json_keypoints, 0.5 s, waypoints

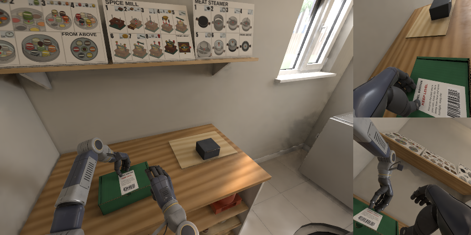R 504 -52 170, 84 22 -50, 50 4 86, 69, tips 15 5 125, 21 90 125, 4 87 126, -12 88 122, -28 92 108. L 656 64 99, -16 1 -99, -75 65 13, 26, tips 15 -27 125, 21 -67 126, 4 -68 125, -12 -67 121, -28 -69 109. Base. Camera 117 -31 673, 83 -29 -48, -33 -94 0
{"right": {"points": [403.5, -77.9, 230.4, 481.7, -53.5, 132.1, 526.4, -49.7, 208.6], "thumb": [14.9, 4.9, 124.7], "index": [21.0, 89.8, 125.5], "middle": [3.7, 87.3, 125.7], "ring": [-12.2, 87.7, 122.5], "little": [-28.3, 91.7, 108.4]}, "left": {"points": [675.7, 62.8, 217.8, 639.2, 78.3, 102.3, 673.6, 48.9, 96.4], "thumb": [15.1, -26.7, 124.7], "index": [21.2, -67.2, 125.8], "middle": [3.6, -67.6, 125.3], "ring": [-12.2, -67.1, 121.4], "little": [-27.6, -69.2, 109.3]}, "base": [0.0, 0.0, 0.000]}

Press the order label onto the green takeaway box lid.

{"right": {"points": [401.4, -97.0, 244.1, 472.8, -73.3, 134.0, 531.2, -68.4, 234.1], "thumb": [15.0, -11.6, 123.4], "index": [21.1, 105.5, 124.2], "middle": [3.8, 106.6, 125.6], "ring": [-12.2, 107.2, 121.9], "little": [-28.4, 104.1, 102.3]}, "left": {"points": [625.0, 59.8, 209.4, 584.4, 74.1, 94.6, 624.3, 44.5, 87.8], "index": [20.8, -67.9, 125.8], "middle": [2.8, -76.1, 128.9], "ring": [-12.1, -67.6, 121.4], "little": [-27.5, -69.0, 109.3]}, "base": [0.1, 0.0, 0.000]}
